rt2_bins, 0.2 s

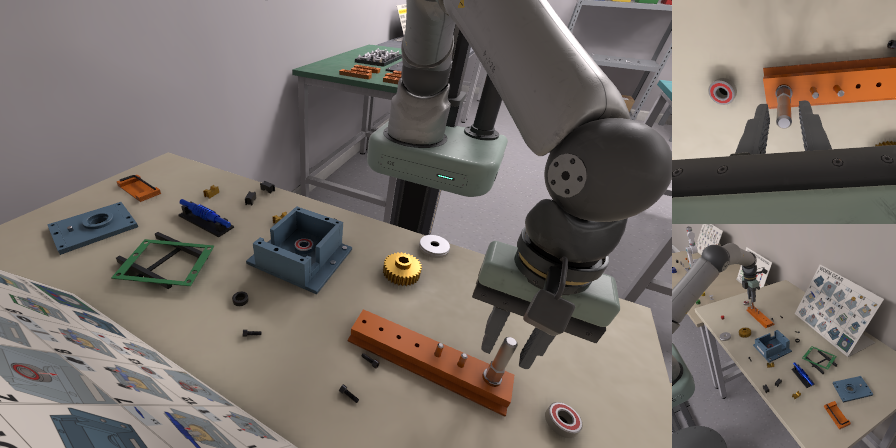R 609 293 81, 0 0 -100, 0 -100 0, 30. Base. Camera 919 223 421, -72 -36 -59, -47 88 4

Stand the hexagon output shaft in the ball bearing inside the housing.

0 128 128 128 128 128 128 255 128 128 128
